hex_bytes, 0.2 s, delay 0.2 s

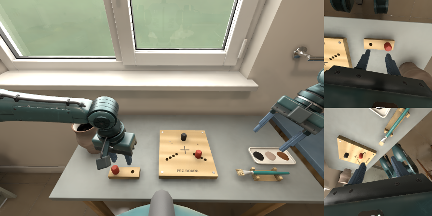R 332 339 263, -46 87 -19, 63 18 -75, 70. L -134 425 240, 1 100 -1, -98 1 18, 43. Base. Head 0 40. Camera 519, 0 64 77, 100 0 0

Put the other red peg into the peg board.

8008008008008008005D181583080E8008008009CA800800800800800
